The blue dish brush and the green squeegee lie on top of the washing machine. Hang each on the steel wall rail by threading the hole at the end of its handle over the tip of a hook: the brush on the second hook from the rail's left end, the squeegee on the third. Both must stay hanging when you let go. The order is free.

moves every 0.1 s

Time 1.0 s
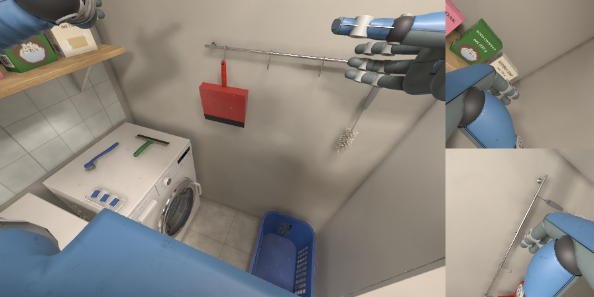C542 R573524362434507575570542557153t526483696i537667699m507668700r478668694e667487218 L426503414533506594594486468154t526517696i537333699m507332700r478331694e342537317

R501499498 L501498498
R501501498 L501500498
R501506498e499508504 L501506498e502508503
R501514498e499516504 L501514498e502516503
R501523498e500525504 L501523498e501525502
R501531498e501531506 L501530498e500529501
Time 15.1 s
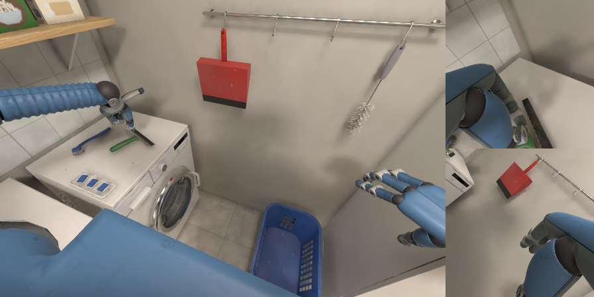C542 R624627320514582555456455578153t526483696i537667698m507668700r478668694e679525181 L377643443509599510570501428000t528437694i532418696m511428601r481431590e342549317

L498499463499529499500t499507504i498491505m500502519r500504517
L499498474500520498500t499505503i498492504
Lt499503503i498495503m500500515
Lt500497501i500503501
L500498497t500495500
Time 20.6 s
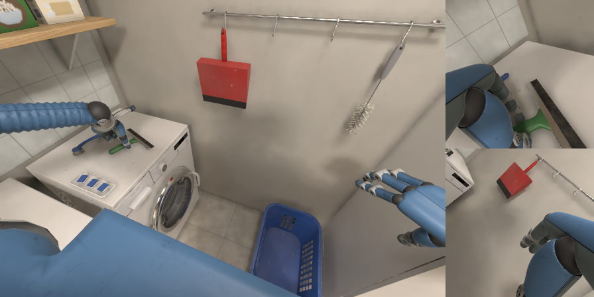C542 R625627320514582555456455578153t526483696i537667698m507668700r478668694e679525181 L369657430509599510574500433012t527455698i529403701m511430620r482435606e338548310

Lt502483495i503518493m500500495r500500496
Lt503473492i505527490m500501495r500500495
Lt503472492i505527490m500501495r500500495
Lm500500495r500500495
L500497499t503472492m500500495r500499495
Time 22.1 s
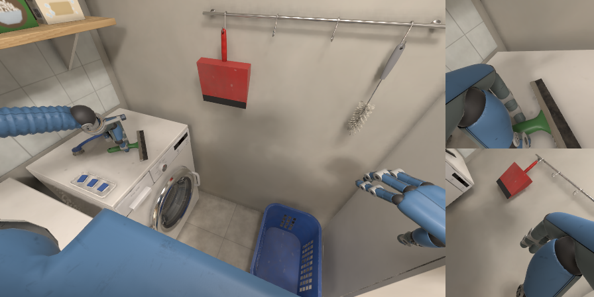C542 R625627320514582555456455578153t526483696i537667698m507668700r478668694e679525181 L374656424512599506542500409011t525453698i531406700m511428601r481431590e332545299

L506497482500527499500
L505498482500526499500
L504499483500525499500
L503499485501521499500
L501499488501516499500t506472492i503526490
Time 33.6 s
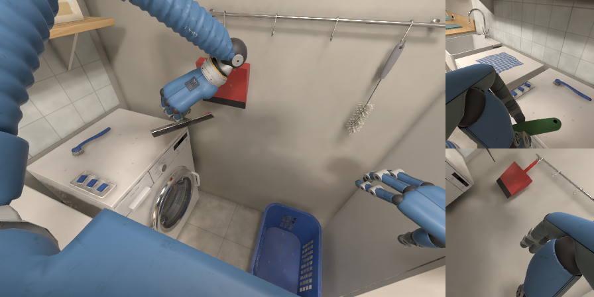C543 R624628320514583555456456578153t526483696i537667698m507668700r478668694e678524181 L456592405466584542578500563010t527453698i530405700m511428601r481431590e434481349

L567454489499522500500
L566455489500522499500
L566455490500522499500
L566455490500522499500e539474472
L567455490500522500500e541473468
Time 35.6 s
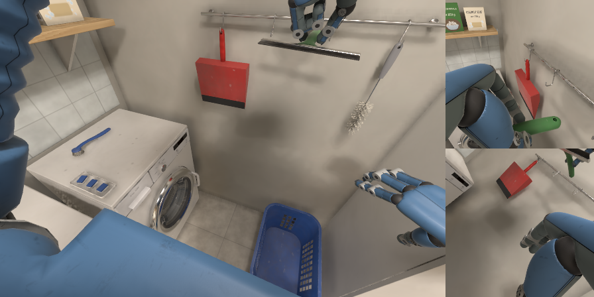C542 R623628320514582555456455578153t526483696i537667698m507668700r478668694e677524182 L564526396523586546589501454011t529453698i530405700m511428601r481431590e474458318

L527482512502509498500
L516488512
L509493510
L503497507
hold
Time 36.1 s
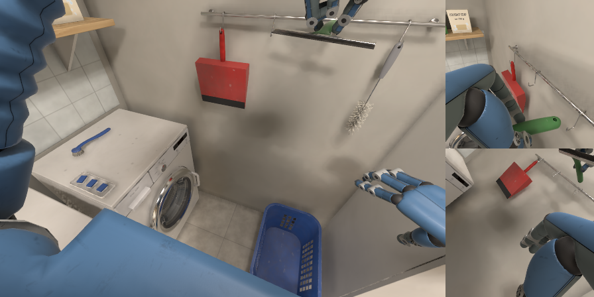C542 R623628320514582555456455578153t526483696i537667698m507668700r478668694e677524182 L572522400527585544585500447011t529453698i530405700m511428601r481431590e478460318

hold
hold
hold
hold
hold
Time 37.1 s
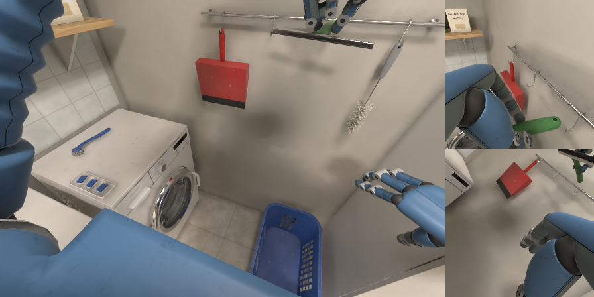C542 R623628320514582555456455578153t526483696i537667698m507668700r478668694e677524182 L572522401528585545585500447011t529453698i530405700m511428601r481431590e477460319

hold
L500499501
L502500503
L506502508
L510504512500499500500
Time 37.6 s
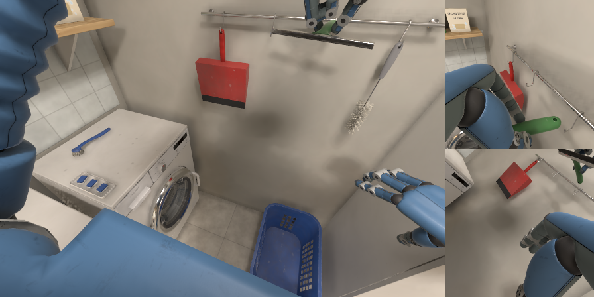C542 R623627320514582555456455578153t526483696i537667698m507668700r478668694e677524182 L573522402528585545585500447011t529453698i530405700m511428601r481431590e478461319

L513505515
L513506515
L511507513501499500500
L507507510
L503506506501499499500
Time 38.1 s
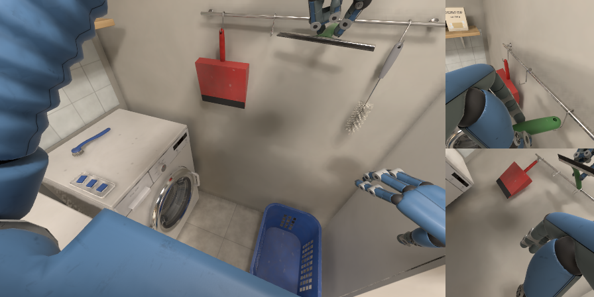C542 R623628320514582555456455578153t526483696i537667698m507668700r478668694e677524182 L578525407527585545586501448011t529453698i530405700m511428601r481431590e486467321

L501504502
hold
hold
hold
R499498499
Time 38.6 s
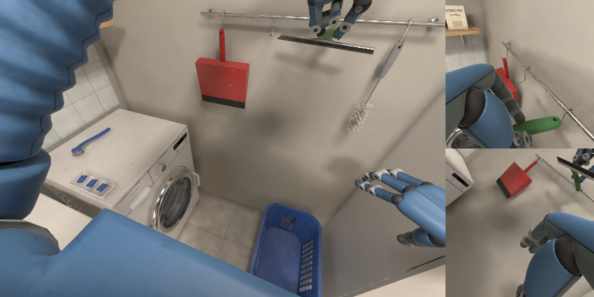C542 R623627320514582555456455578153t526483696i537667698m507668700r478668694e677524182 L579527408527585546586500449011t529453698i530405700m511428601r481431590e486468321

hold
hold
L497500499
L497503499
L497506499
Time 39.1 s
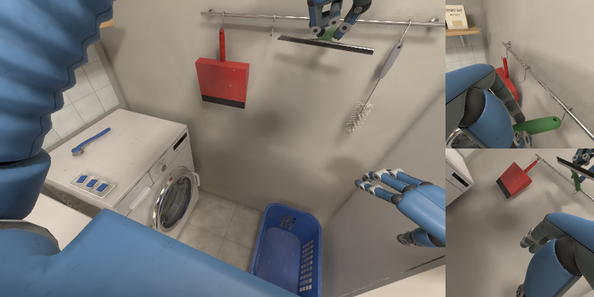C542 R623628320514582555456455578153t526483696i537667698m507668700r478668694e677524182 L579527408527585546586500449011t529453698i530405700m511428601r481431590e486468321

L498508499
L498509499
L498509499
L498508499
L497508498
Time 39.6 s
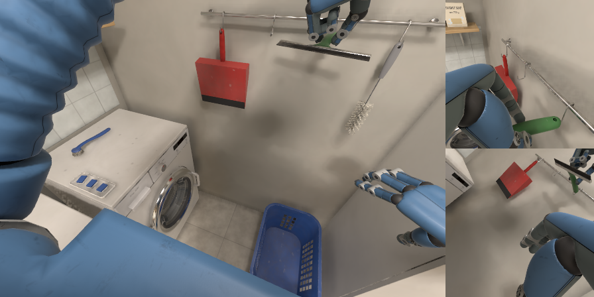C542 R623628320514582555456455578153t526483696i537667698m507668700r478668694e677524182 L579531408527585546586500449011t529453698i530405700m511428601r481431590e486469322

L497509498504500498500
L496511497508500496500
L496514496513500493500
L496518496517500491500
L496521497519500489500
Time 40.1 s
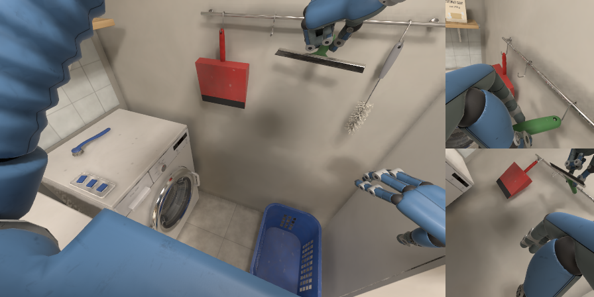C542 R623628320514582555456455578153t526483696i537667698m507668700r478668694e677524182 L579536408532576556586501449011t529453698i530405700m511428601r481431590e483466321

L497523498521500488500e510499490
L498525500521500488500t505472491
L500526501521500488500
L501526503521500488500e528519499
L502526505521500488500e528530512
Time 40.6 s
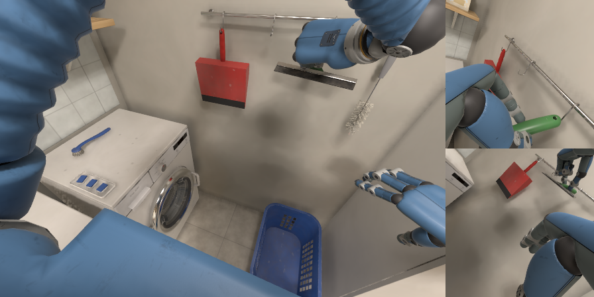C542 R623627320514582555456455578153t526483696i537667698m507668700r478668694e677524182 L580544410543550575586503449011t530453698i530405700m511428601r481431590e488466318

L502525508521499489500e527541523
L503525510521499489500e526549529
L505524512520499488500e527556530
L506524513520499488500e526561530
L506522515520499488500e524565530
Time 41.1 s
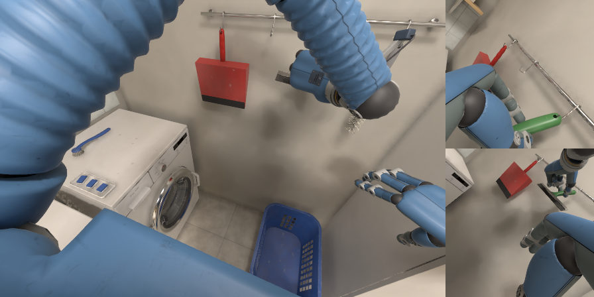C542 R623627320514582555456455578153t526483696i537667698m507668700r478668694e677524182 L582552415548519586587505450011t530453698i530405700m511428601r481431590e496482327

L507521516520500489500e523568528
L508519518519500490500e525566520
L508517519518499490500
L507513519516499491500
L507511517514499492500e519555507
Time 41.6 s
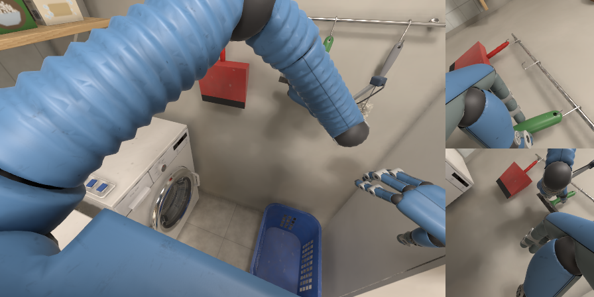C542 R623627320514583555456455578153t526483696i537667698m507668700r478668694e677524182 L586558423548488587588506452010t531453698i530405700m511428601r481431590e505505334

L505508515511499494500e512549508
L503506512507500496500e507542510
L500504508504500497500t501473492
hold
hold
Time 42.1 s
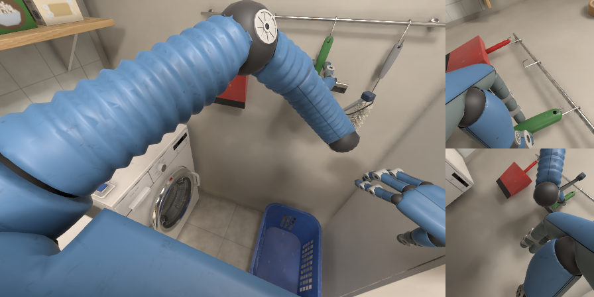C542 R623627320514582555456455578153t526483696i537667698m507668700r478668694e677524182 L588559427546474585588506453010t532453698i531405700m511428601r481431590e508518337

hold
hold
L497501502t500486497i501514496
Lt499500500i500501500
L498501503t500501500i500498500
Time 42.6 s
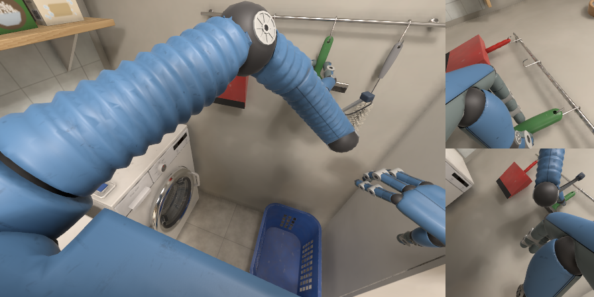C542 R623627320514582555456455578153t526483696i537667698m507668700r478668694e677524182 L589559427547474585588505453012t532454698i530405700m511428601r481431590e508518337

Lt500502500i500497500
L496498499t500503500i500496500
L494497494t498508500i498489500m500500503r500502504
L489498487t497508500i498488500m500505507r500503509
L484499482499499501500t496505500m500501508r500504510
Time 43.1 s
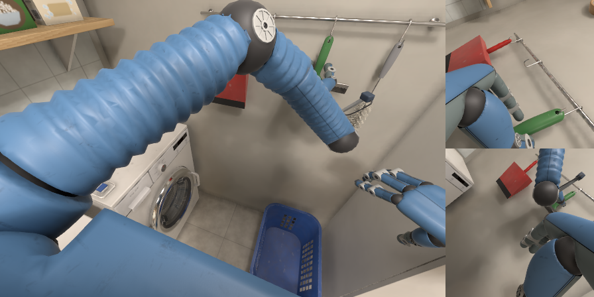C542 R623627320514582555456455578153t526483696i537667698m507668700r478668694e677524181 L587560426547476585588505453024t531461698i529394700m511429604r482434594e507517337

L473503478498499501500t496499500m500501512r500502510
L460505477497499501500i499499500m500500505r500501508
L444509480495499502500m500500504
L430512484493498503500m500500504
L417516491491497503500m500500504r500500501e458473520
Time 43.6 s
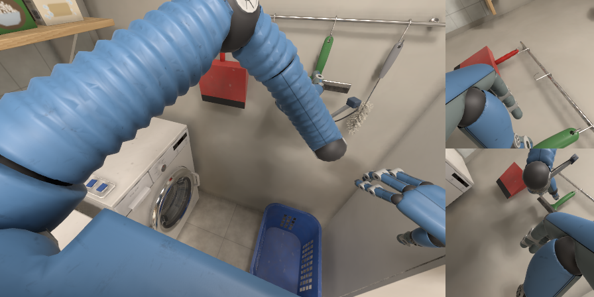C542 R623627320514582555456455578153t526483696i537667698m507668700r478668694e677524182 L572563418547482586588505453024t527461698i528390700m511431615r482436605e498507341

L408519497490497504500m500500504e462465511
L402521501489497504500m499499503e467459502
L398522503488496504500e472457495
L395522504487495504500e469460495
L394522505487494505500e461468502
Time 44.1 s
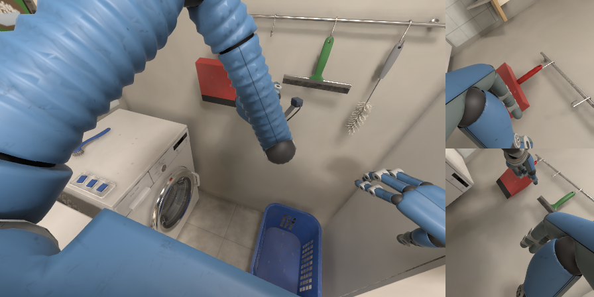C542 R623628320514582555456455578153t526483696i537667698m507668700r478668694e677525181 L536573417547497588588503453025t527460698i528390700m510430619r482436606e484491342

L393523505487494505500e451475509
L394523505487494505500
L395524505487495505500
L395524505487495505500
L395524505486495505500
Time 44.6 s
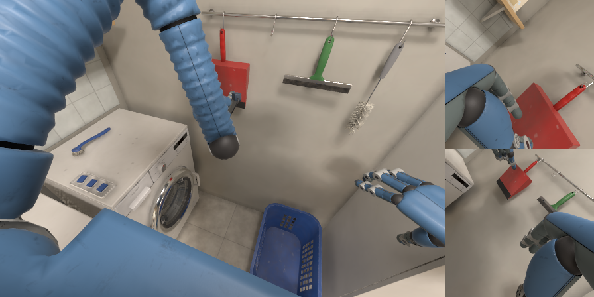C542 R623627320513582555456455578153t526483696i537667698m507668700r478668694e677525181 L496583419543515589590501456025t527460698i528390700m510430619r482436606e462481346

L396523504486495505500
L396523504486496505500e435486500
L396523504487496506500
L396524504487496506500
L396524504487495506500
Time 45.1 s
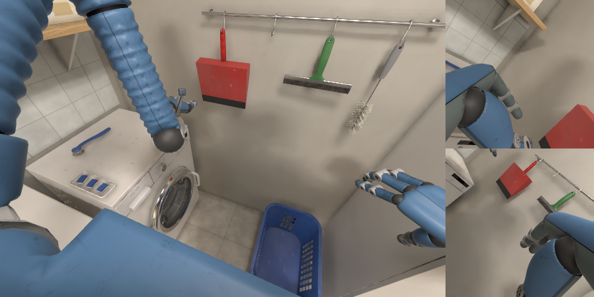C542 R624627320513582555456455578153t526483696i537667698m507668700r478668694e678525181 L457593421539533586591500458025t527460698i528390700m510430619r482436606e435476346

L396524504487495505500
L396524504487495506500e445491487
L396524504487495506500e450492485
L396523505487495506500e456494485
L396523505487495506500e460496485
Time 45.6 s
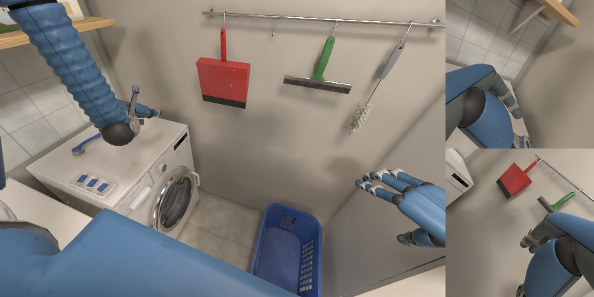C542 R624627320513582555456455578153t526483696i537667698m507668700r478668694e678525181 L417605422534549580592499461025t527460698i528390700m510430619r482436606e411473340

L396523505487495506500e464498487
L396522505487495506500i501500500
L396521506487495507500
L396521506487495507500
L396521506487495507500
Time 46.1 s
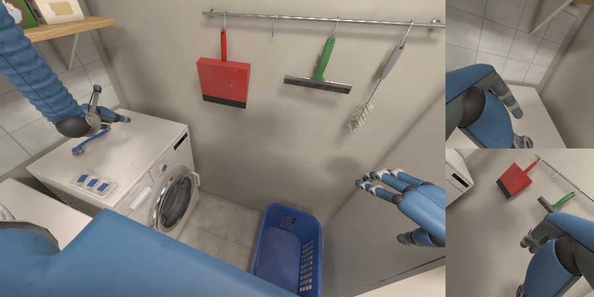C542 R624627320513582555456455578153t526483696i537667698m507668700r478668694e679525181 L378616424529564571593498464025t527460698i529389700m510430619r482436606e394474334

L396521506487495507500i499500500
L397521506487496507500e481520506
L401522506488496507500e482525509
L407524507489496507500
L420525507490496507500
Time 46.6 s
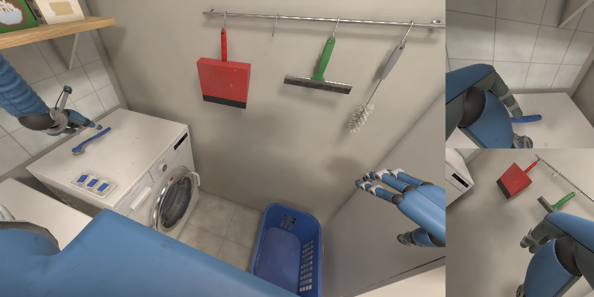C542 R624627320514582555456455578153t526483696i537667698m507668700r478668694e679525181 L339627426523577559594497467025t527460698i528389700m510430619r482436606e380482332

L433524507492496506500
L450522507494497505500
L465519506497497504500
L480515505
L490511504500498503500
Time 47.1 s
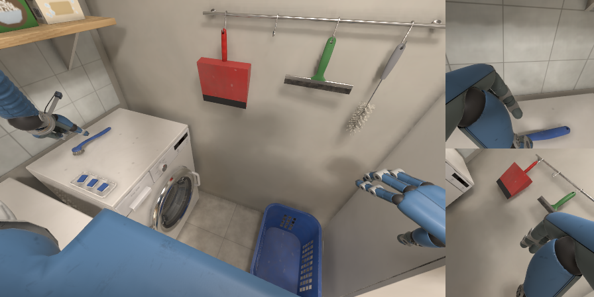C542 R625627320514582555456455578153t526483696i537667698m507668700r478668694e679525180 L319638427519583553595498469025t527460698i528389700m510430619r482436606e373493334

hold
L499501502
hold
hold
hold
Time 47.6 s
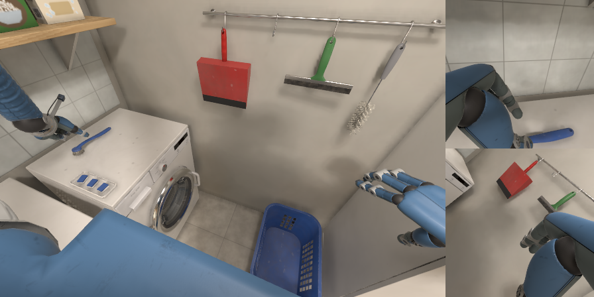C542 R625627320514582555456455578153t526483696i537667698m507668700r478668694e679525181 L318640428517583553595500470025t527460698i528389700m510430619r482436606e375495337

hold
hold
L502497499
L503496499
hold
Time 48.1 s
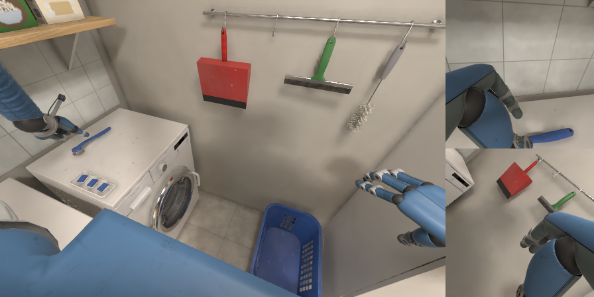C542 R625627320514582555456455578153t526483696i537667698m507668700r478668694e679525181 L318640428517583553595500470025t527460698i528389700m510430619r482436606e375495337

hold
hold
hold
L502504500
L503511503
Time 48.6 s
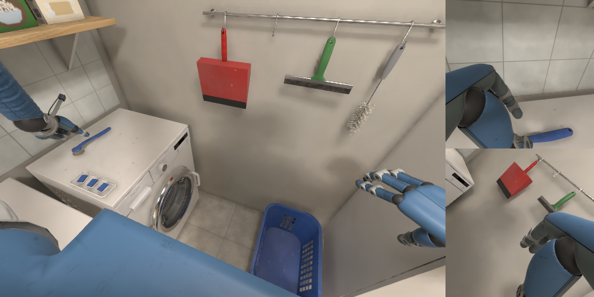C542 R625627320514582555456455578153t526483696i537667698m507668700r478668694e679525181 L319640429516583553595500470025t527460698i528389700m510430619r482436606e375495338

L504522506500499500500
L504530508
L504532506
L503528504
L502519501
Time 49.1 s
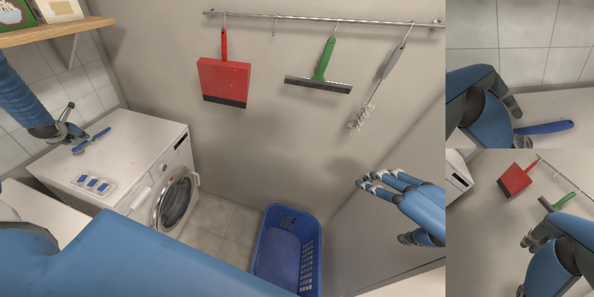C543 R625627320514582555456455578153t526483696i537667698m507668700r478668694e679525181 L320651431516583553596500471025t527460698i528389700m510430619r482436606e375505342

L501511500
hold
L501501498
hold
hold
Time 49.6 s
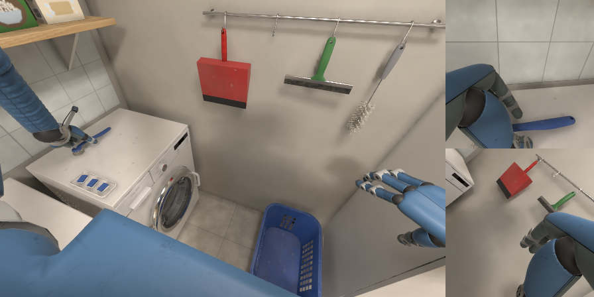C542 R625627320514582555456455578153t526483696i537667698m507668700r478668694e679525181 L320654432516583553596500471025t527460698i528389700m510430619r482436606e375508344

hold
hold
hold
hold
hold
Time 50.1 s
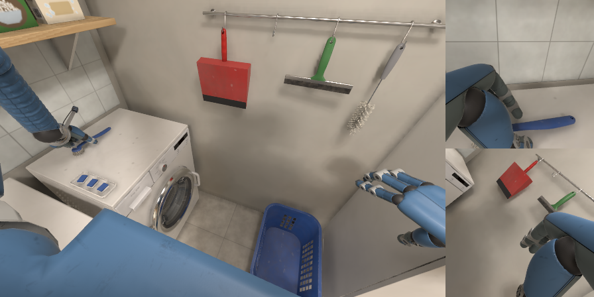C542 R625627320514582555456455578153t526483696i537667698m507668700r478668694e679525181 L320655432516583553596500471025t527460698i528389700m510430619r482436606e375508344

hold
Lt500494500i500507500
hold
Lt499494500i500507500
Lt499495500i500507500
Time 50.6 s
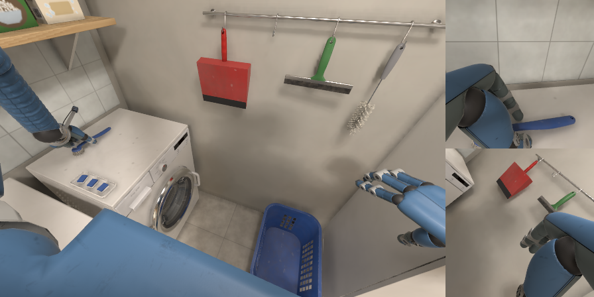C542 R625627320514582555456455578153t526483696i537667698m507668700r478668694e679525181 L320655432516583553596500471016t527455698i528396700m510430619r482436606e375508344

Lt500495500i501507500
Lt500495500i501507500
Lt500495500i501507500
Lt500495500i501507500
Lt500494500i501507500
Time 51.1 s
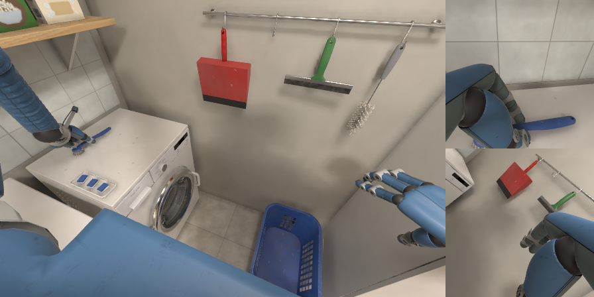C542 R625627320514582555456455578153t526483696i537667698m507668700r478668694e679525181 L320655432516583553596500471003t527447698i530406701m510430620r482436606e375508344

Lt500498499i500502499
L500498498t500494498i500507498m500500499r500499499
Lt501488496i502513495m501501495r500500496
Lt502483495i503517494r500500495
Lm500501495r500500495
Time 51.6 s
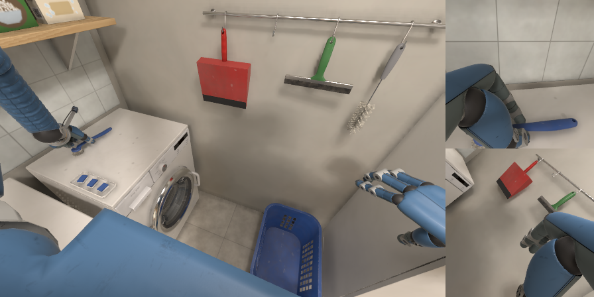C542 R625627320514582555456455578153t526483696i537667698m507668700r478668694e679525181 L320655432516583553596500471000t526445698i530409700m511431616r482436602e375508344

L500495499i502516495m500500495r500500495
L500492499m500500495r500499495
L501487499m500500495r500499496
L501480499m500500495r500499496
L506472498m500500495r500499496
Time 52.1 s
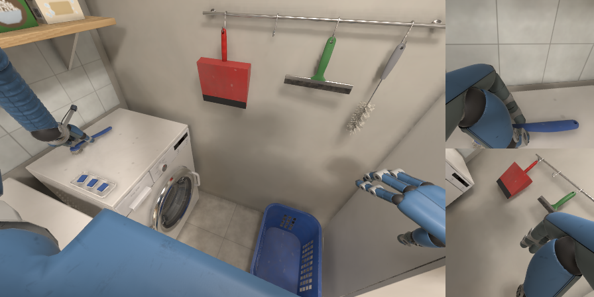C542 R625627320514582555456455578153t526483696i537667698m507668700r478668694e679525181 L320652432516583553596500471000t526445698i530409700m511430608r481434595e376506343

L513465498500500501500m500500495r500499496e523474503
L525460499501500502500
L537457499501501504500m500499497r500498498
L551456499501501505500
L565458498502502506500m500498498r500498499
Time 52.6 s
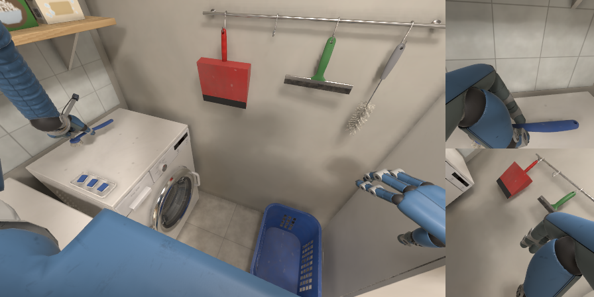C542 R625627320514583555456456578153t526483696i537667698m507668700r478668694e679525181 L330638432513583554596504471000t526445698i530409700m511429602r481432591e388493344

L576460497502502506500
L584463497502503507500
L588464497502503507500e601477510
L591465497502503507500e606481504
L592466497502503507500
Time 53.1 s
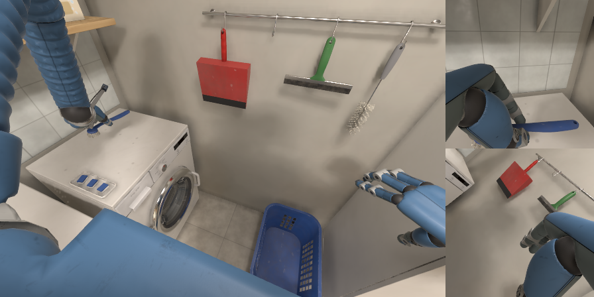C542 R624628320514583555456456578153t526483696i537667698m507668700r478668694e679524181 L360623431506582557594514469001t526445698i530409700m511428601r481431590e423481349

L592466496502503507500
L591466496502503507500
L589467496502503507500e595489473
L588468496502503507500e576485467
L586468496502503506500e566484462
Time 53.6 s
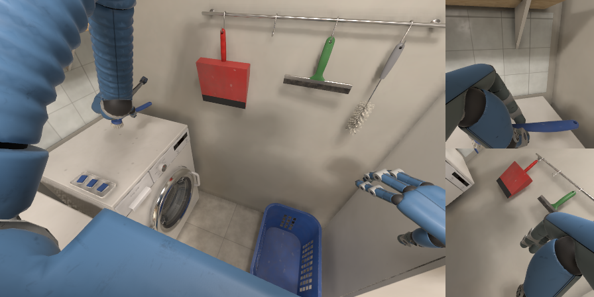C542 R624628320514583555456456578153t526483696i537667698m507668700r478668694e678524181 L394610431499580559591525468001t526445698i530409700m511428601r481431590e462475341

L585466495502503505500e559482457
L584463493501504504500e550478453
L582459490e527468451
L579455486e499457451
L575451481499503498500t504484495e482451450
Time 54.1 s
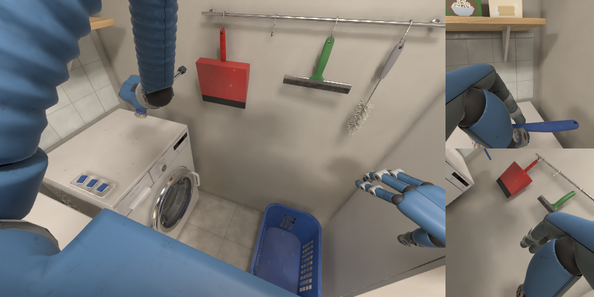C542 R624628320514583555456456578153t526483696i537667698m507668700r478668694e677524181 L426595429495579561589532467001t526445698i530409700m511428601r481431590e480465322

L572446478498503496500e478451445
L569443475497503493500e471452444
L569440473496503492500e473456441
L568439472496503491500e474462442
L568439472496503492500e476468445
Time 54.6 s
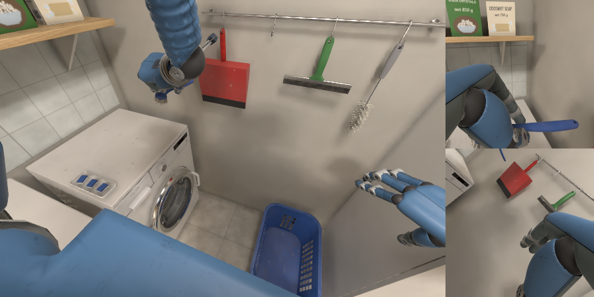C542 R624628320514583555456456578153t526483696i537667698m507668700r478668694e678524182 L453574420500580560590526465001t526445698i530409700m511428601r481431590e473446299

L567439472496503492500
L567440472496503492500
L567439472496502491500
L566439471496502491500
L567439471496502491500
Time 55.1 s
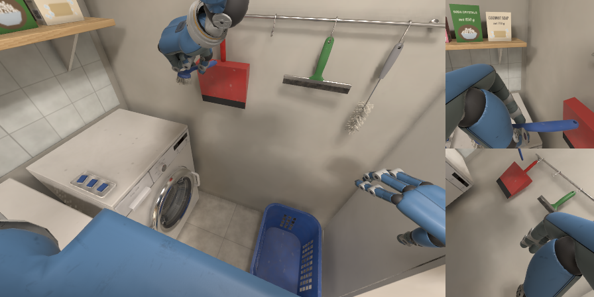C542 R624628320514583555456455578153t526483696i537667698m507668700r478668694e678524182 L480550410508582557592516464001t526445698i530409700m511428601r481431590e463437281

L567439470496503491500e473491489
L566440472496503492500e473494501
L565442475497503492500e468498520
L560447480497502493500e467504539
L553454487497502493500e471509550
